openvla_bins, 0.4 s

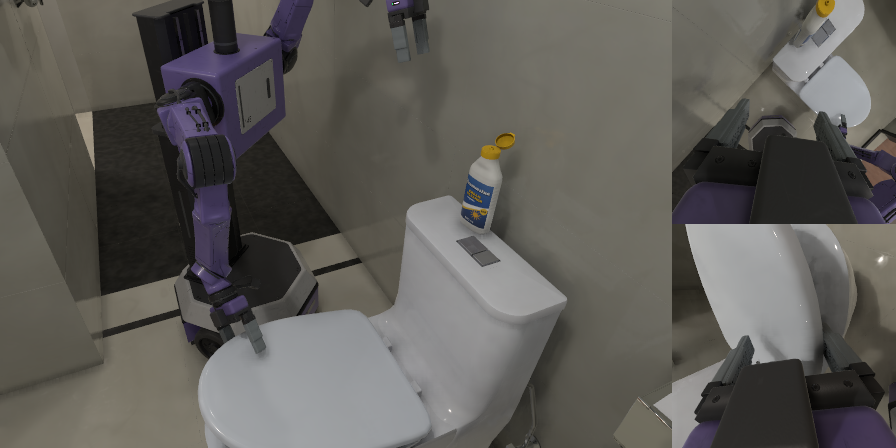R -214 298 1125, 40 92 3, -68 28 67, 94. L 176 -390 1066, 23 90 38, -53 44 -72, 94. Camera 1428, 1 -80 -60

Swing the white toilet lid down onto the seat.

120 150 146 138 140 112 255 152 154 115 98 167 113 255
